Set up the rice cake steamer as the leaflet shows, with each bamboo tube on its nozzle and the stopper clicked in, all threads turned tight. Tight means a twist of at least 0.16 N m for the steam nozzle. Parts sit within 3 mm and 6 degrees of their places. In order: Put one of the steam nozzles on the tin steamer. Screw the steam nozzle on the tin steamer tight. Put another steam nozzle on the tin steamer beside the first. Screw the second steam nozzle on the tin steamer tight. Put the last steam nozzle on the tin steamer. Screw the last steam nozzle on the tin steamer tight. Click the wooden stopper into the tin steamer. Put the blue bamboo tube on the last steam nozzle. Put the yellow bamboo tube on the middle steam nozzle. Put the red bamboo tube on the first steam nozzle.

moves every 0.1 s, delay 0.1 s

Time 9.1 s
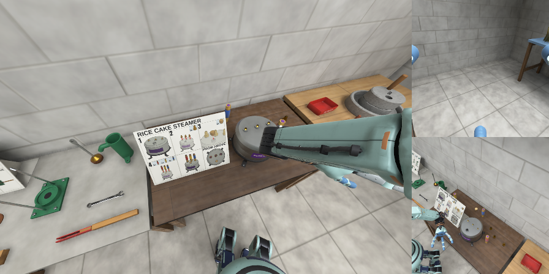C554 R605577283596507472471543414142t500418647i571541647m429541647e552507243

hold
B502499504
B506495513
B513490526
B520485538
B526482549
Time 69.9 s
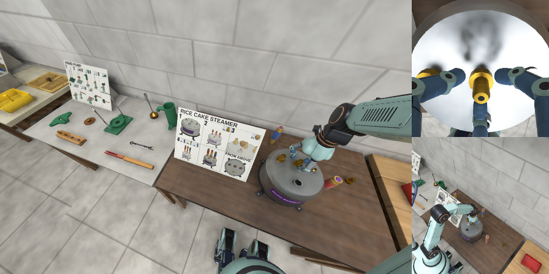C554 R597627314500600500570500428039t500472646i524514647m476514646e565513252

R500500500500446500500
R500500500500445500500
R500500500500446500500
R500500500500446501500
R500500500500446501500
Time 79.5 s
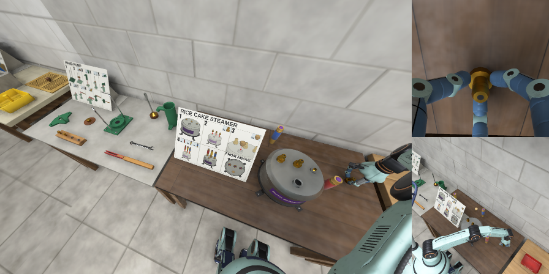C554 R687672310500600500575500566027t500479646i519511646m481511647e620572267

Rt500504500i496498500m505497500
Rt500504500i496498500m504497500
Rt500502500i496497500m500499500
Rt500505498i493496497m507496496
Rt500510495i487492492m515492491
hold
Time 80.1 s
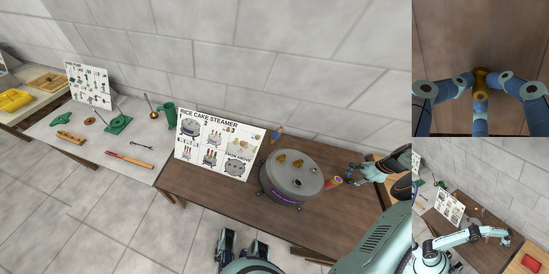C554 R687671310500600500575500566016t500484647i514508647m486508647e620572267

R500499500t500510495
R500492500i488494493m513492493
R499484500500498499500i487494493
R493475500501493497500
R485468500503486494500
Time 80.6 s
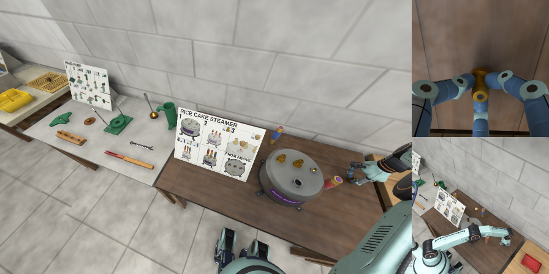C554 R687668310501600500574499567014t500485646i514507646m488508646e619570267

R480468500505477490500t500510495i486494492m513491492
R476472500506469487500t500511494i484493491m515490491
R473474500505463484500t500513493i482492489m517489489
R470473500503458482500i482491489m517488489
R468473500499456483500t500513493
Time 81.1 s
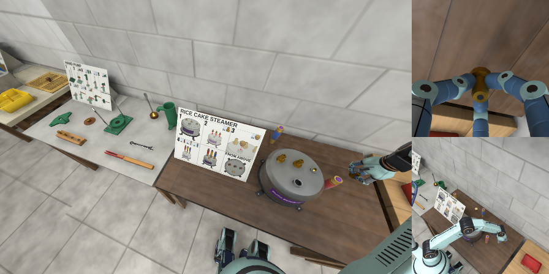C554 R677653310518597514534481592014t500485646i513507646m487508646e605542263

R466473500494455486500
R466474500490455489500
R466474500488454490500
R465475500488453491500
R464476499488453491500
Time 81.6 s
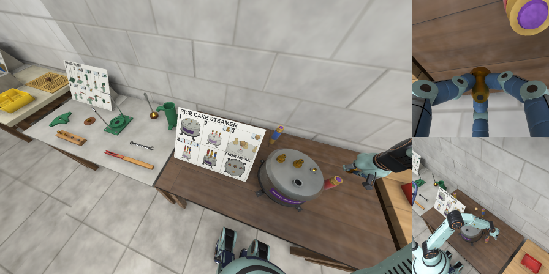C554 R659638311527593523450493586013t500485646i513507646m487508646e588523256

R463477499488454491500
R463478499488454492500
R464479499487454495500
R464480499484454499500
R464481499483455503500
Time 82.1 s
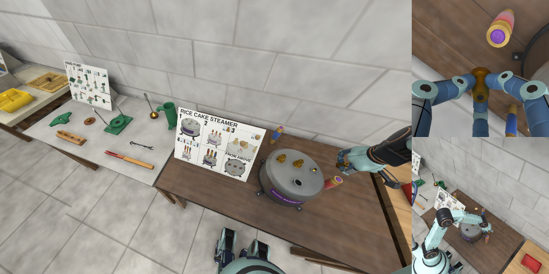C554 R641627310523595524405517525013t500485646i513507646m487508646e574514249

R465482499483457506500
R463482498484461507500
R462483498487468507500
R469487498492480505500
R480492499496491503500
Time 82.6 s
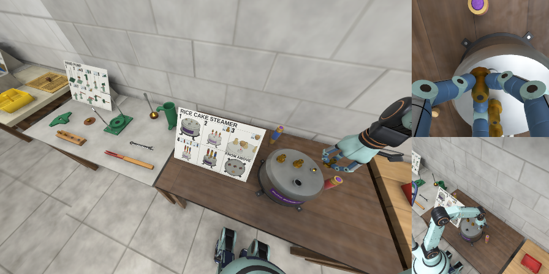C554 R618616309503600503419504441013t500485646i513507646m487508646e568511247

R490497500
R497499500
hold
hold
R502508500
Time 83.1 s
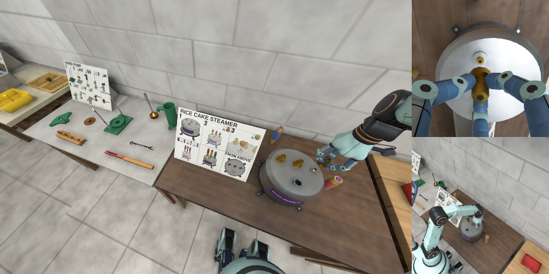C554 R612614308500600500424500435013t500485646i513507646m487508646e566511246

R503517499
R503521499501501501500i482492489
R502520499
R501517499500500500500
R500514500
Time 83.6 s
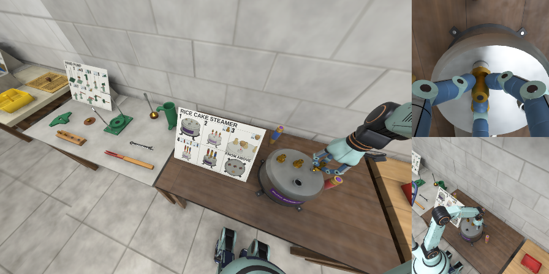C554 R614622308499600500423500436013t500485646i513507646m487508646e569513249

R500509501
R500505500
R500503500
R500501500500504500500
R500501500500523500500
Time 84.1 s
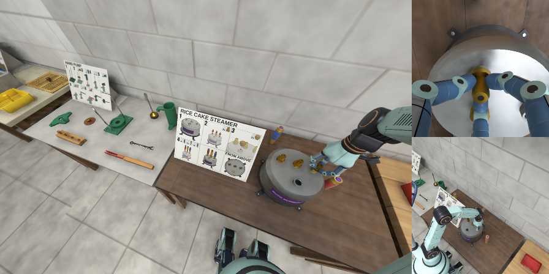C554 R614626308500600500424500435013t500486645i513508646m487508646e570514252

R500501500500544500500
R500501500500554500500
R500501500499556500500
R500501500499557500500
R500501500499556500500
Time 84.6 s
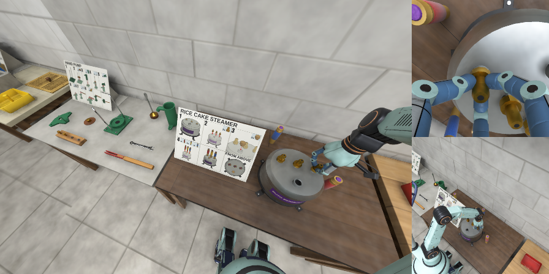C554 R614626308500600501400500505013t500486645i513507646m488508646e570514251

R500501500499556500500
R500501500500556500500
R500501500500556500500
R500501500499556500500
R500501501499556500500
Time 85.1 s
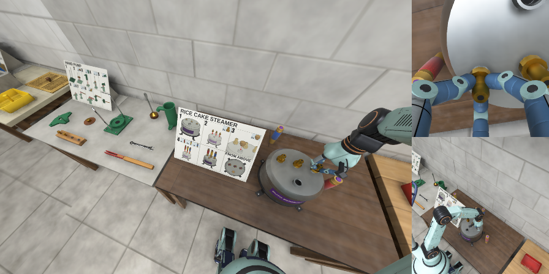C554 R614627308500600500464500593013t500486645i513507646m488508646e570514251

R500501500500556500500i481493489m516487489
R500501500500555500500
R500501500500557500500
R500501501500556500500
R500500501500557500500
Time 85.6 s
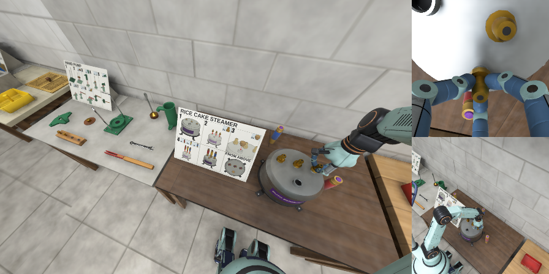C554 R614627308500600500554500584013t500485646i513507646m488507646e570514251

R500500501500556501500
R500501501500556501500
R500500501499556500500
R500500501499555500500
R500500501500556500500
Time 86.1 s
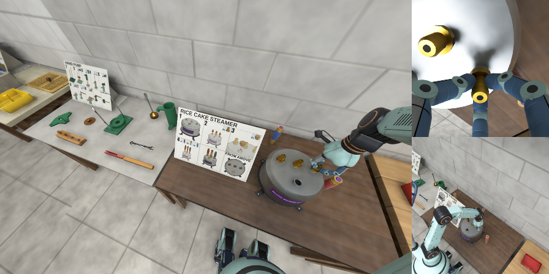C554 R613627308499600500600501495013t500485646i513507646m487507646e570514252

R500500501500557500500
R500500501499556499500
R500500501499556499500
R500500501500556500500
R500500501500557500500
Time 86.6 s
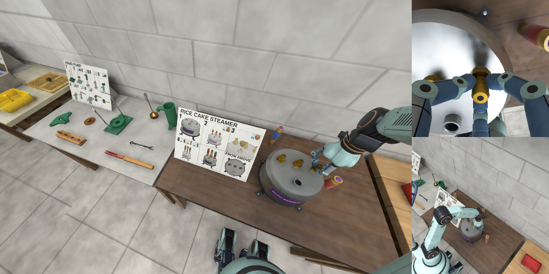C554 R614627308500600500536500407013t500486645i513508646m487508646e570514252

R500500501500557500500
R500500501500552500500
R501500500500532500500
R500500501500511500500
R500500501
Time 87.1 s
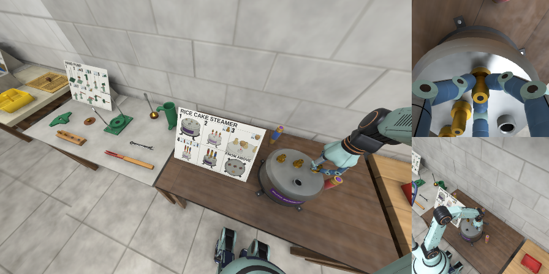C554 R614627308499600501457500410013t500486645i513508646m487508646e570514251

hold
Rt500510495i486494492m513490492
Rt500503499i495498498m505497498
Rt500499500i501500500m499500500
Rt500497500i502501500m497501500
Rt500497500i502501500
hold
R500500500500497500500
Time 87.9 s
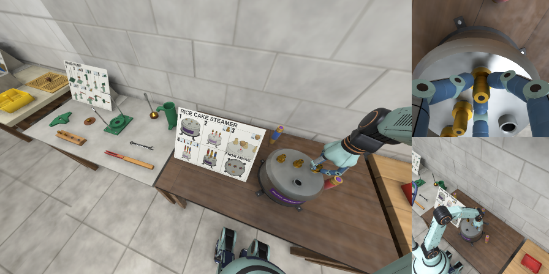C554 R614627308499600501457500410020t500482646i516509646m485509646e570514251

R500500500500477500500
R500500500500456500500
R499500500500446500500m499501500
R499500500501444500500i501500500
R500500499501444500500t500499500i501501500m498501500
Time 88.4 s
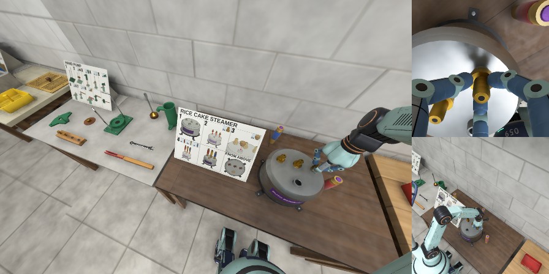C554 R613627308499600500520500402021t500482646i516509646m484509646e570514252

R500500499501445500500
R500500500500444500500t500498500i501501500
R500500500500444500500t500498500
R500500500501444500500t500499501
R500500499501445500500
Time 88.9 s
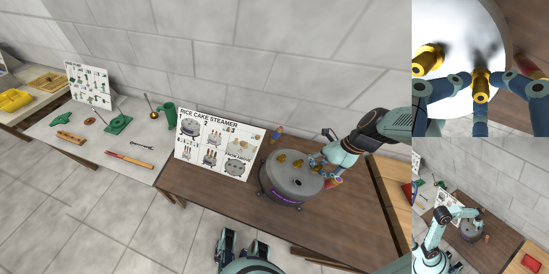C554 R613627308500600500595500468024t500480646i517510646m482510646e570514251

R500500499500444500500
R500500499500443500500
R500500500500443501500
R500500500500444501500
R500500500501445500500
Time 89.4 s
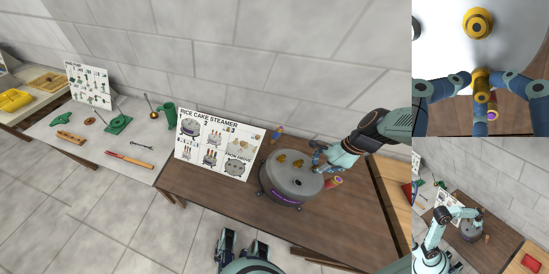C554 R613627308499600500574501567024t500480647i517510646m482510646e570514251

R501500500501445500500
R501500499500444500500
R501500500500443500500
R500500500501444500500
R500500500501444500500
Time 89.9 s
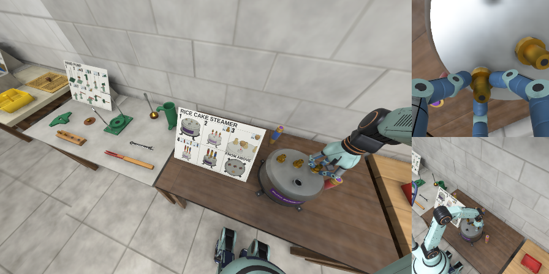C554 R614627308500600500480500598024t500480647i517510646m482510646e570514251

R500500500500444500500
R501500501500443500500
R501500501500444500500
R500500500501444500500t500505500i497498500m504498500
R499500500501445500500
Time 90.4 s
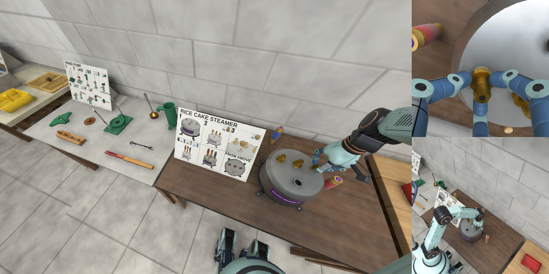C554 R614627308500600500405500532024t500480647i517510646m482510646e570514251

R500500501501447500500t500505500i497498500m504498500
R500500501500467500500t500505500i496498500m504498500
R500500500500492500500t500501500i500499500m501500500
R500500500500522500500t500508495i490494494m511494494
R500501499499544500500t500516491i480488487m520489487
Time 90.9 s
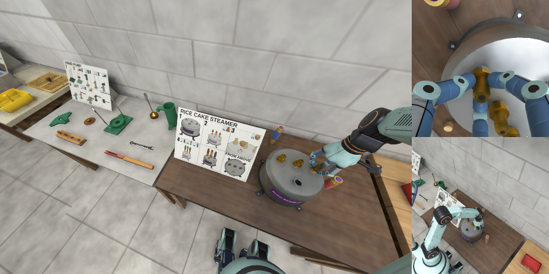C554 R614627308499600500402500478017t500485647i515509647m485508647e570514251

R500501499499555500500t500521487i474486481m526485481
R500500499500556500500t500519489i474487483m524485483
R500499499500556500500i474488483
R499499499499556500500i474489483m522484483
R499499500499556500500
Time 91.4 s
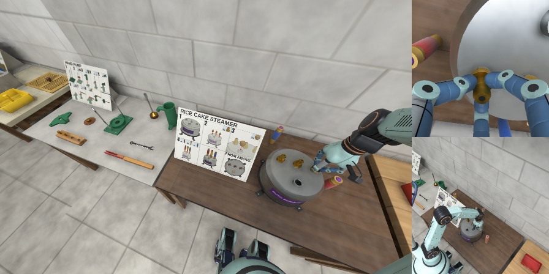C554 R614627308499600501430499571013t500487645i514506645m488509645e570514251

R499499500499556500500
R499499500500555500500
R499499500500555500500
R499499500500557500500
R499499501499557500500
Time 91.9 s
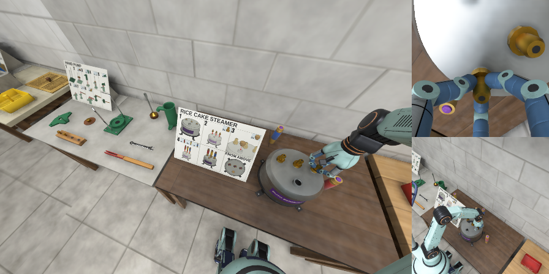C554 R613627308500600500526500597013t500487646i514506645m488508645e570514251

R500499501499556500500i473490483
R500499501500556500500
R500499501500555500500
R500499501500555500500
R500499501499557500500
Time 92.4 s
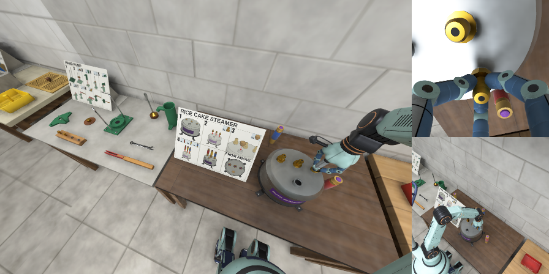C554 R613627308500600500593500536013t500487646i514507645m488508645e570514251

R500499501499556500500
R500499501500556500500
R501499501500556500500
R501499500500556500500i473491483m522483483
R501499500499556500500
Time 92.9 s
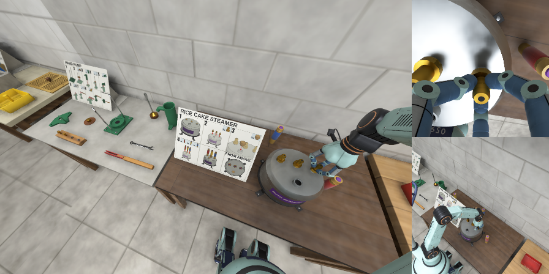C554 R613627308499600500578501437013t500487646i513507645m488508645e570514252

R501499500499556500500
R501499500499556500500
R500499500499556499500
R500499500499552499500t500514492i480492488m518488488
R500499500500533500500t500505498i493497497m507496497
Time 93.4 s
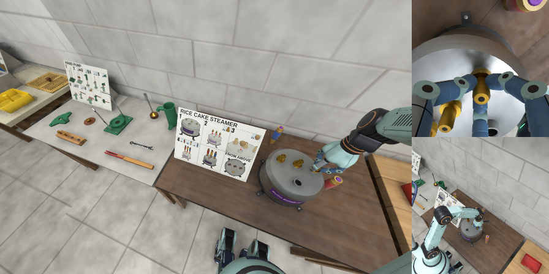C554 R614627308500600500485500401013t500487645i513508645m487507646e571514252

R500499500500512500500t500499500i501500500m499500500
R500500500500502500500t500497500i502502500m497501500
R500500500t500497500i502502500
hold
hold
Rt500498500
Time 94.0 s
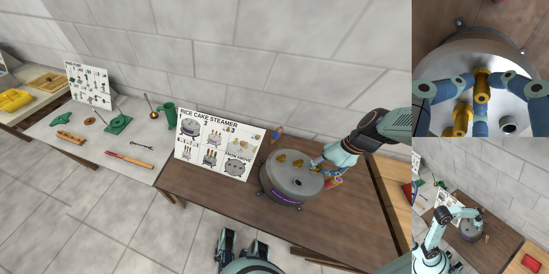C554 R614627308500600500456500410019t500484646i516509646m484509646e570514252

Rt500497500i501500500m499501500
hold
Rm499501501
Rt500499501i501501501
hold
R500500500500496500500
R500500500500477500500
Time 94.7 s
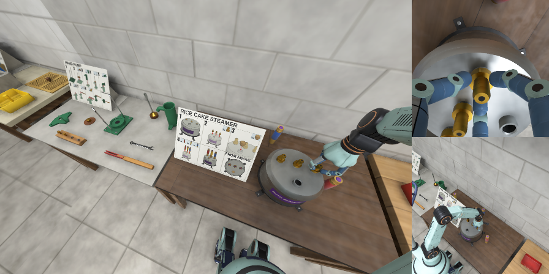C554 R614627308500600500457500410024t500480647i518510647m482510647e571514252

R499500500500456500500
R499500500501445500500
R499500500501444500500
R500500500500444500500
R500500500500444500500
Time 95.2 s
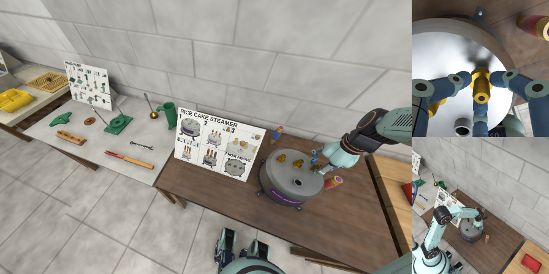C554 R613627308500600500530500405025t500480647i518511647m482510647e570514252

R500500499501444501500
R500500499501444501500
R500500499500445500500
R500500500500444500500
R500500500501444500500
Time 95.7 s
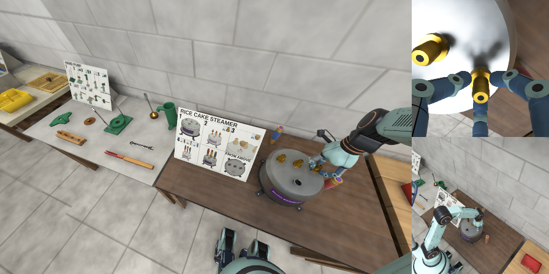C554 R613627308500600500599500488025t500480647i518511647m482510647e570514251

R500500499501443500500
R500500499500444500500
R500500500500444500500
R501500500500444500500
R501500500501445500500
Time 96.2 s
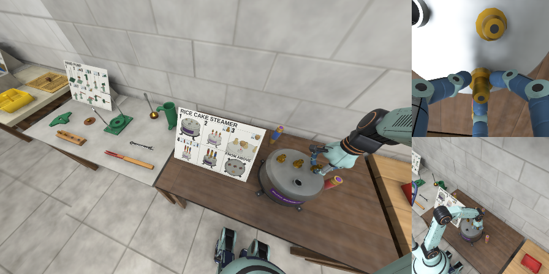C554 R613627308500600500559500581025t500480647i518511647m482510647e570514251

R500500500501444500500
R500500500500444500500
R501500500500444500500
R501500500500443500500
R500500500500444500500
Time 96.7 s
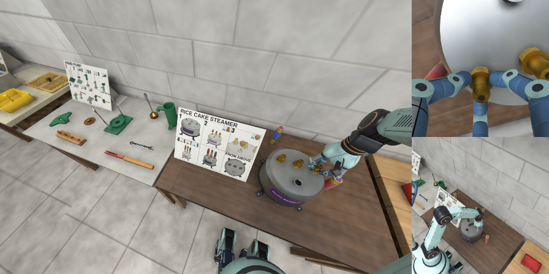C554 R614627308500600500460499592025t500480647i518511647m482510647e570514251

R500500501500444500500
R500500501501444500500
R500500500501445500500
R500500500500444500500
R500500501500444500500t500506500i495497500m505497500
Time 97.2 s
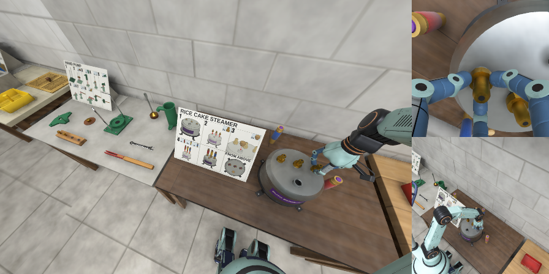C554 R614627308500600500401500511025t500480647i518511647m482510647e570514251

R500500501501444500500
R500500500501448500500t500506500i495497500m505497500
R500500500500467500500t500506499i499499499m501499499
R500500500500492500500t500505497i493495496m507497496
R500500500500521500500t500512493i483489490m518491490
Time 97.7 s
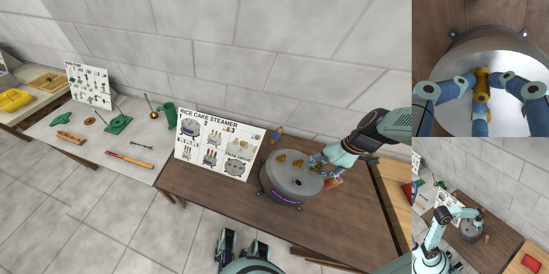C554 R614627308500600500423500436017t500486647i515510648m484508648e571514252

R500500499500545500500t500519488i474484482m527486482
R500500499499555500500t500521488i471484480m528483480
R501500499499556500500
R500500499499556499500
R500500499500555499500
